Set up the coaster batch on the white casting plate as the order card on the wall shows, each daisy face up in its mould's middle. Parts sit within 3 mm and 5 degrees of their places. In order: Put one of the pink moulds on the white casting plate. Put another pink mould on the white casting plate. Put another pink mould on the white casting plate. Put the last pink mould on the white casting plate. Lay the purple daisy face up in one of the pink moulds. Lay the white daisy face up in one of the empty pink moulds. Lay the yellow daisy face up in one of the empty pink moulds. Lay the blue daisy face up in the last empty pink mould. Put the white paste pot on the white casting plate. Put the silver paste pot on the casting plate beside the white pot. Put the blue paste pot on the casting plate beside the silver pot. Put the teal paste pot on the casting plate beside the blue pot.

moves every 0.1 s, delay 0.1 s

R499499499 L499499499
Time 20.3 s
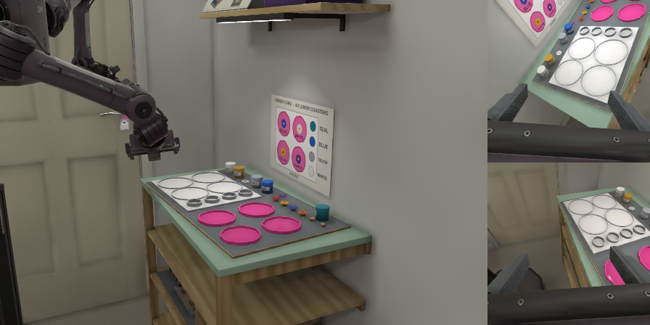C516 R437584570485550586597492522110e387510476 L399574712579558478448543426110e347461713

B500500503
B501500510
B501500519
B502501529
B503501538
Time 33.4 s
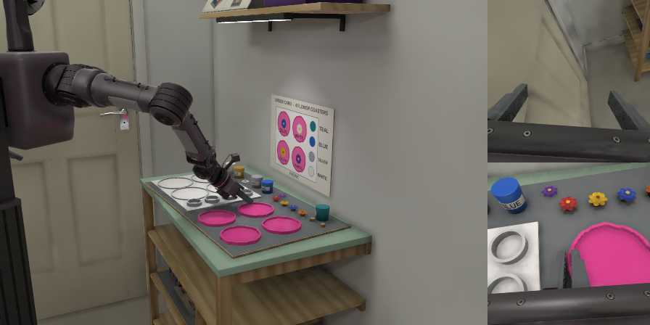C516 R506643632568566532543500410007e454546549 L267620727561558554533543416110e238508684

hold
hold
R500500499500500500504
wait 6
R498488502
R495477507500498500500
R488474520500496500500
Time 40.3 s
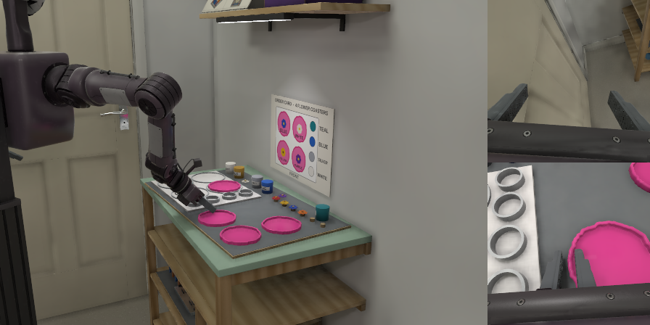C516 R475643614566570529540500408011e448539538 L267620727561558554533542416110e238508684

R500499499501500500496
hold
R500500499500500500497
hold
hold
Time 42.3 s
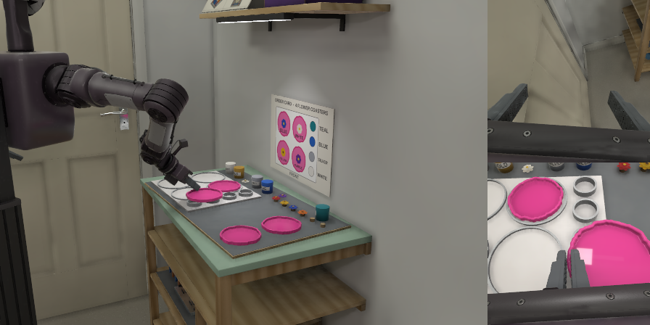C516 R455632645556570545563500423006e453546547 L267620727561558554533542416110e238508684

R470500544501489500500
R471503543500489500500
R473509539500490500500
R481512528500493500500
R489512515500496500500
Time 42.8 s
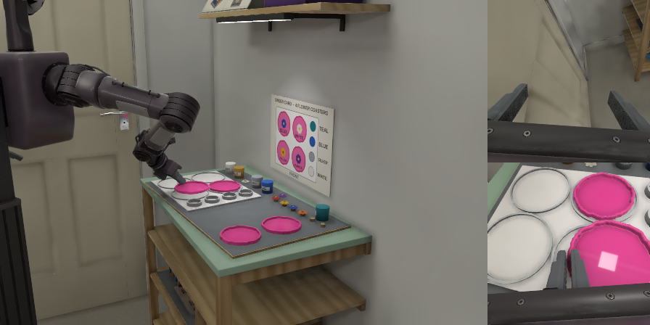C516 R442636665548569554575500434006e457555566 L267621728561558554533542416110e238508684

R495507505
hold
hold
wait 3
R501500498
hold
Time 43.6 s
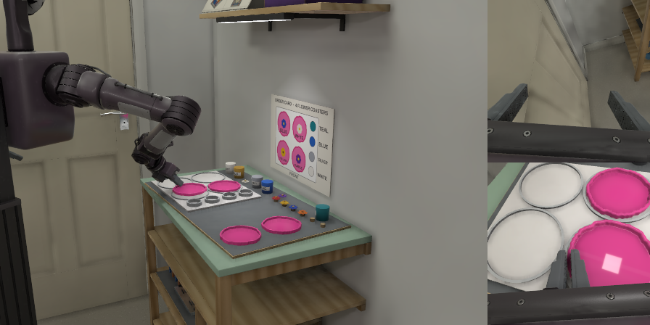C516 R441638666547569555576500435006e457557569 L267620728561558554533542416110e238508684

hold
hold
R500505499
R500510499500500500512
R500508499
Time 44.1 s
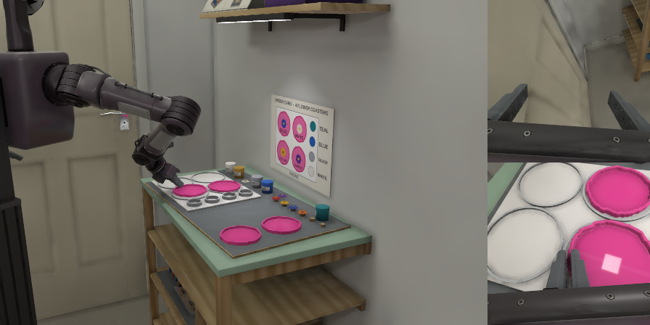C516 R441641666547570554576500435006e457557569 L267620727561558554533542416110e238508684

hold
hold
hold
hold
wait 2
R502488496500501500500
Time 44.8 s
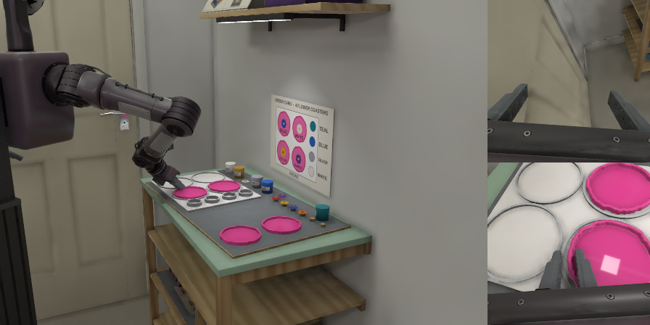C516 R441641666547570554576500435018e457558570 L267620727561558554533542416110e238508684

R505477491500503500500
R512475478500506500500
R520478466500509500500
R526487457500510500500
R528496453500511500500
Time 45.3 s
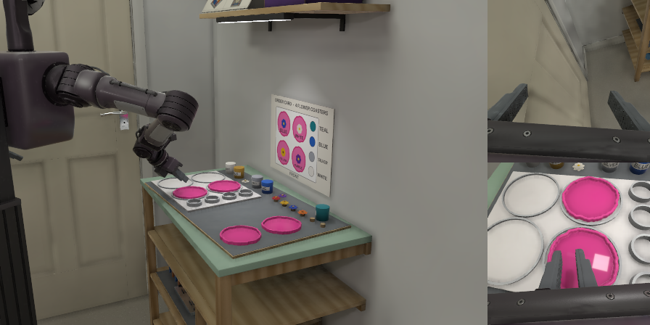C516 R449630653553570548567500426018e456549555 L267620727561558554533542416110e238508684

R529500452500511500500
R529500452501511500500
R528500452500511500500
R528500452500511499500
R528500452500511499500
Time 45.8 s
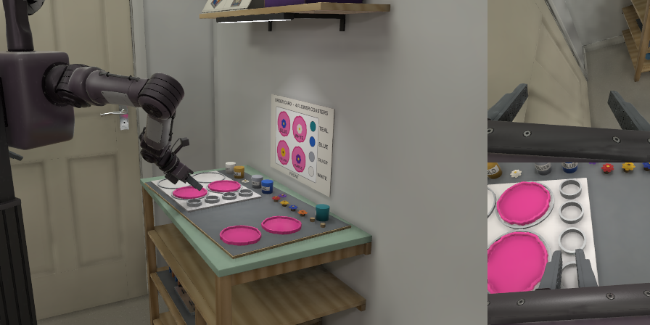C516 R465630627562569536550500414018e448537537 L267620727561558554533542416110e238508684

R528500451500511500500e481481478
R529500452500511500500e481482478
R529500452500511500500e482482482
R528501451500511500500e483485486
R527503452500511500500
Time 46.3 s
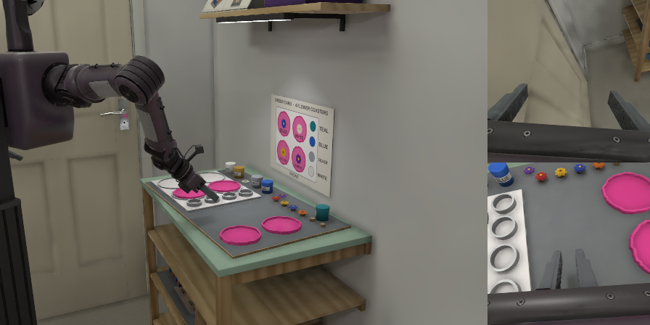C516 R481630601568569523531500405018e438527526 L267620727561558554533542416110e238508684

R527506454500511500500
R525508457500510500500
R519508467500507500500
R512507478500505500500
R505504489
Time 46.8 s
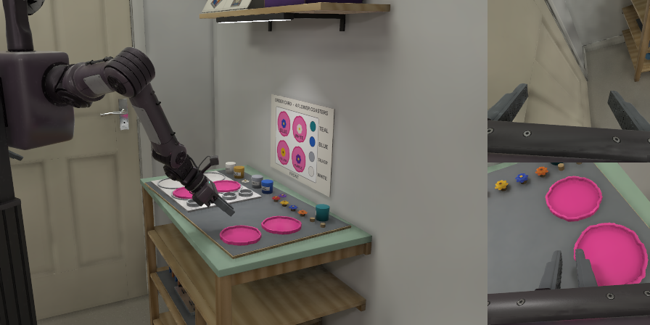C516 R493634582571570512516500401018e435524524 L267620727561558554533543416110e238508684

hold
hold
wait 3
R499500500
hold
hold
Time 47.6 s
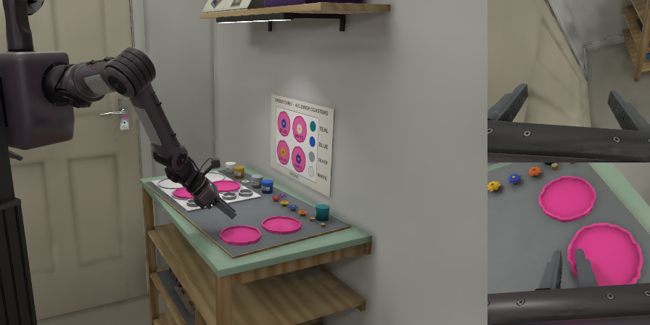C516 R493635581571570511516500401018e435524525 L267620727561558554533543416110e238508684

hold
R506508500
R512517502
R511520503
R508516501
R504509499
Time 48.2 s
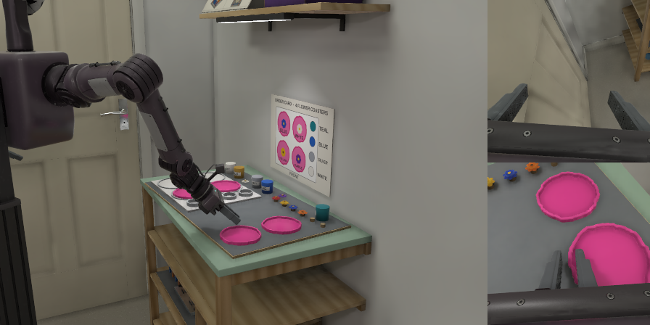C516 R497641582571570511516500401018e441529529 L267620727561558554533542416110e238508684

hold
hold
R499499500500500500493
hold
hold
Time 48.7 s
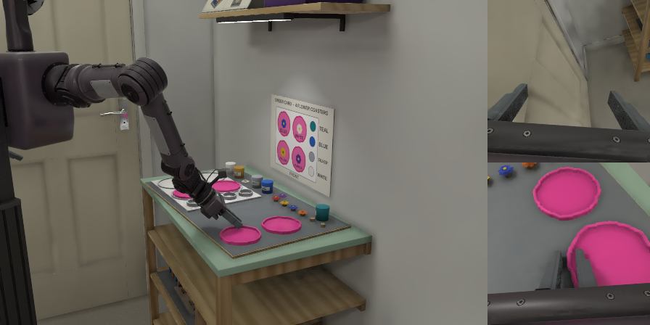C516 R498643582571570511515500401018e441529529 L267620727561558554533543416110e238508684

hold
R499499499
R499499499500500500496
hold
R500500499500500500497
